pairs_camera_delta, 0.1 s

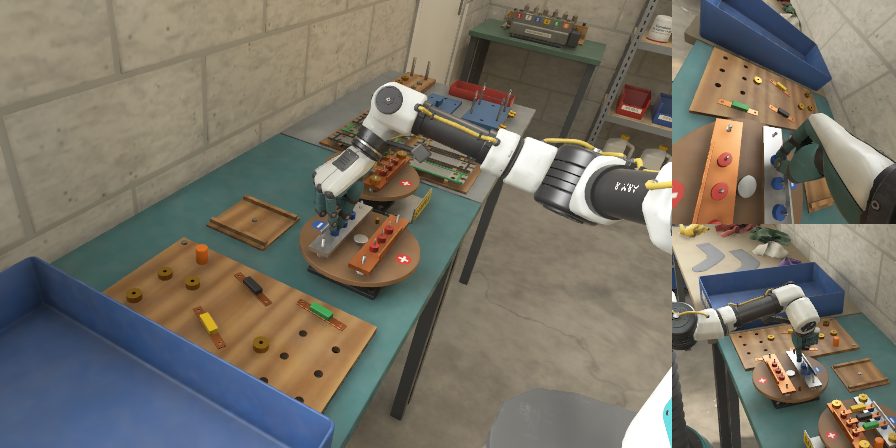R -2 0 903, -12 82 57, -82 24 -52, 0, tips 14 38 124, 17 52 126, 6 44 66, -10 42 59, -22 41 54. Base. Camera 598, 12 -82 -56

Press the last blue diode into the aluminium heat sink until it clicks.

position x=+1 y=-1 z=+0 rotation rx=-0.4 ry=+0.1 rz=-0.1 thumb thumb_x=+2 thumb_y=+6 thumb_z=-1 index index_x=+1 index_y=-6 index_z=-2 middle middle_x=+0 middle_y=+0 middle_z=+1 ring ring_x=+0 ring_y=-1 ring_z=+1 little little_x=+1 little_y=-1 little_z=+1 | base forward=+0 left=+0 turn_left=+0.0
